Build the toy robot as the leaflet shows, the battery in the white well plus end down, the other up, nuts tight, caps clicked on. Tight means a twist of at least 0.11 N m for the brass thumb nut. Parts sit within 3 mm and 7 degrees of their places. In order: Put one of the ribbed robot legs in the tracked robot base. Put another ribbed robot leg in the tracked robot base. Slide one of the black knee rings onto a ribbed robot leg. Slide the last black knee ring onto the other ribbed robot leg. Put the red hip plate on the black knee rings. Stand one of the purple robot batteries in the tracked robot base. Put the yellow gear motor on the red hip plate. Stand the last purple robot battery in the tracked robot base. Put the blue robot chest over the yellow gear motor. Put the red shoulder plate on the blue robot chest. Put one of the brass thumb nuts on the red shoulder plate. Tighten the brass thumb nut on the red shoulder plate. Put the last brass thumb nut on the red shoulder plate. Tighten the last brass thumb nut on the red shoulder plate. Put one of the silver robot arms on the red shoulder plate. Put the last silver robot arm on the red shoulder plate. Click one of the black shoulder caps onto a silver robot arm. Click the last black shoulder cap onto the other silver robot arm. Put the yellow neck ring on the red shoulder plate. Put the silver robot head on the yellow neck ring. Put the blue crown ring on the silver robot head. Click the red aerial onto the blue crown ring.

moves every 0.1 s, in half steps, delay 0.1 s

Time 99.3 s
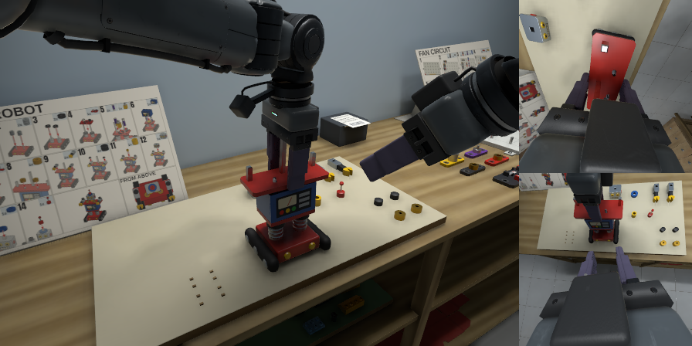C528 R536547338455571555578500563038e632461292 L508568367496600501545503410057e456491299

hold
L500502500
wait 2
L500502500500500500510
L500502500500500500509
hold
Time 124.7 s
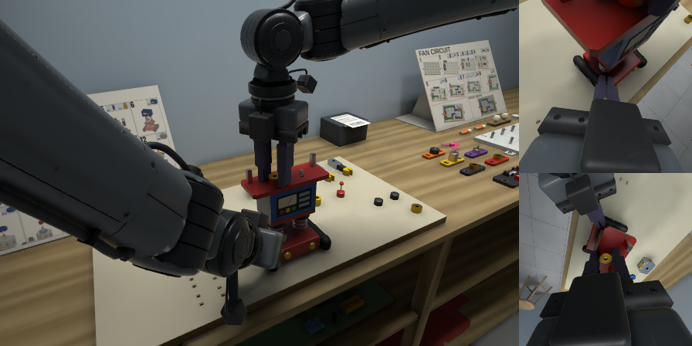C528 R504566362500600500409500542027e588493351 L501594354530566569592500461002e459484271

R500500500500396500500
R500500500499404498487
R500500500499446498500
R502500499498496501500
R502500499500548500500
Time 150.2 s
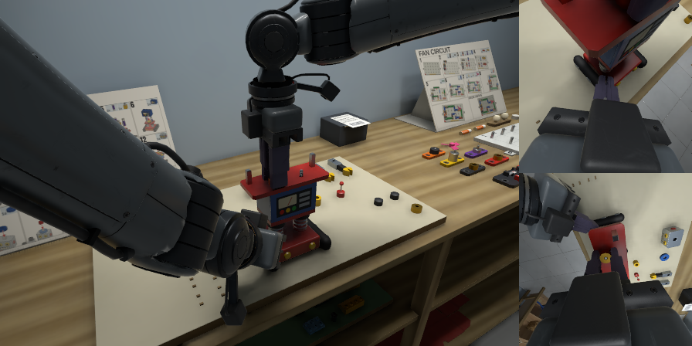C528 R504566362500600500460500592021e590493345 L501594354530566569592500461002e459484271

hold
hold
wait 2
R500500500
Re495500513
Re492500523
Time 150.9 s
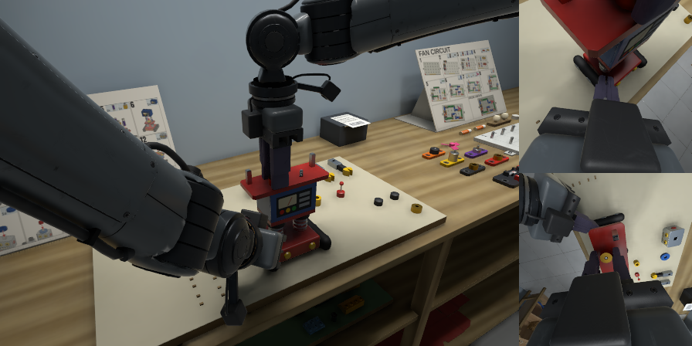C528 R504566362500600500461500592027e590493345 L501594354530566569592500461002e459484271

Re489498525
Re487498526
Re484498529
Re483496532
Re481494536
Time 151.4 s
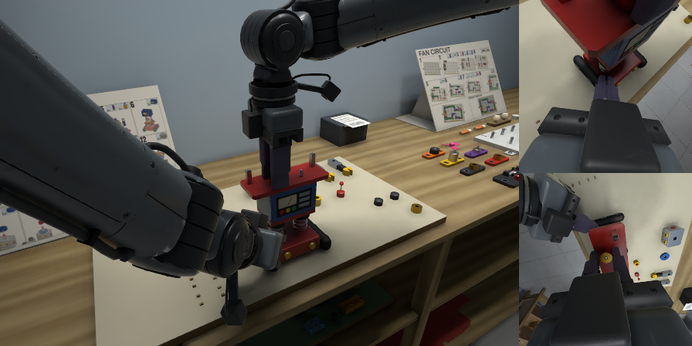C528 R504566362500600500461500592027e587493353 L501594354530566569592500461002e459484271

Re479492540
Re478490545
Re477486551
Re476482556
Re476478559
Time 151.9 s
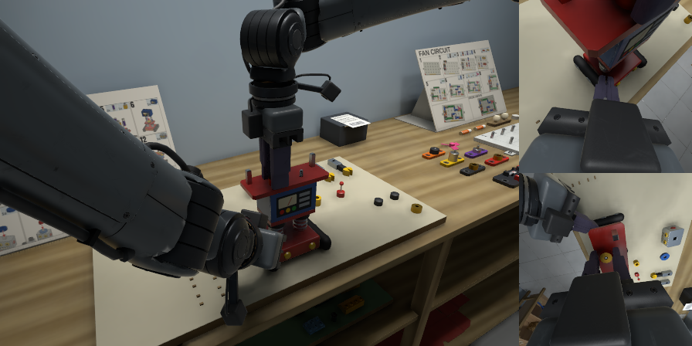C528 R504566362500600500461500592027e583490365 L501594354530566569592500461002e459484271

Re474474560
Re471470563
Re468466562
Re466460559
Re463456556
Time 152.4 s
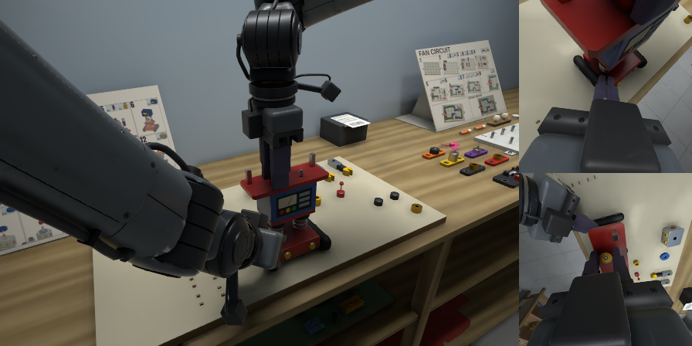C528 R504566362500600500461500592027e575482383 L501594354530566569592500461002e459484271

Re460454553
Re456452549
Re453448544
R499498498e451446538
R502476499e466458529
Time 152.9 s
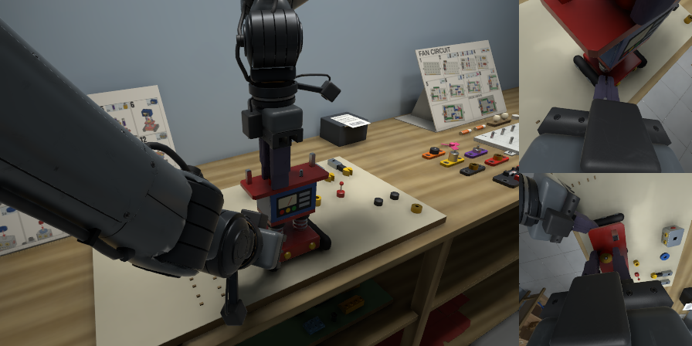C528 R504566362500600500461500592027e564469397 L501594354530566569592500461002e459484271

R502448496e484464526
R508426484499498498500e490466524
R513408474e486462525
R520402466496500498500e473442531
R526404464495502496500e472440530
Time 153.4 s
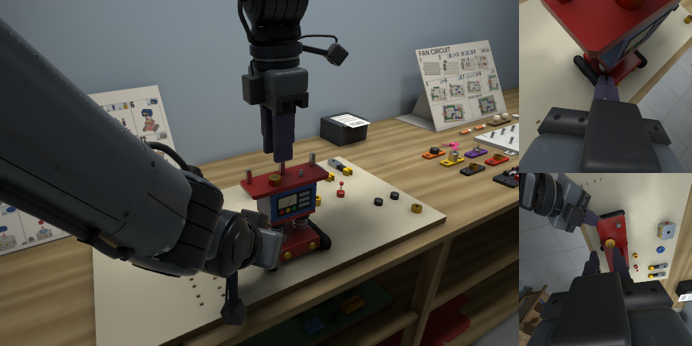C528 R505550359500600500460500592027e558458405 L501594355530566569592500461002e459484271

R543412474494504495500e492448530
R562422483492508496500e505434541
R581444504494512495500e519418550 L500508497
R596470520493514493500e542416551
R601486528493516493500e572442547
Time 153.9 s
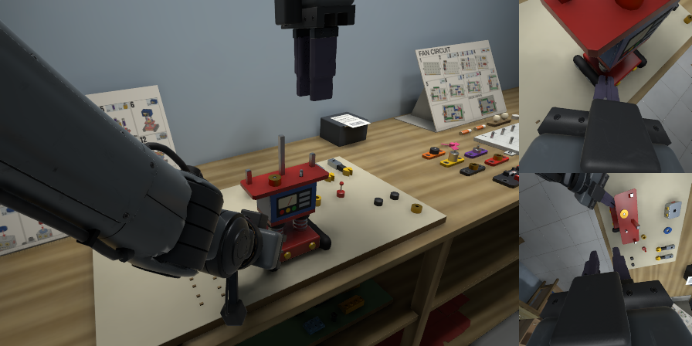C528 R520528354503600494466506594027e557439416 L501594354530566569592500461002e459484270

R602496533494518495500e604474539
R602500533495518496500e629494529 L499510496
R602500536497516495500
R602500536497516495500
R600500537498518497500
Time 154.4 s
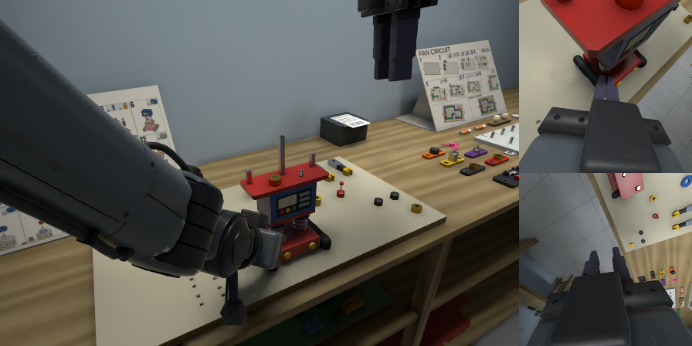C528 R548526363506599488482513598027e586430425 L501594354530566569592500461002e459484271

R600502537499518496500e656488475
R598504538500516497500e668496449
R596516538502516499500e661498429 L498508497
R589534539503516498500e641500422
R564560538504512499500e593516431
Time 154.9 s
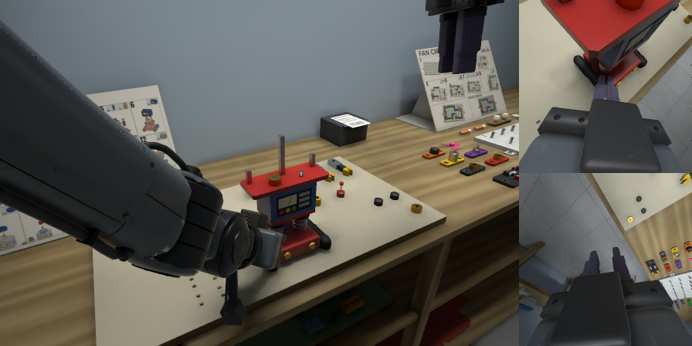C528 R576528373506599487499513599027e631427414 L501594354530566569592500461002e458484270

R539584534506508501500
R514598530506504501500 L498508497
R497602524507500503500
R488604521508500504500
R490604520508500504500e462550505
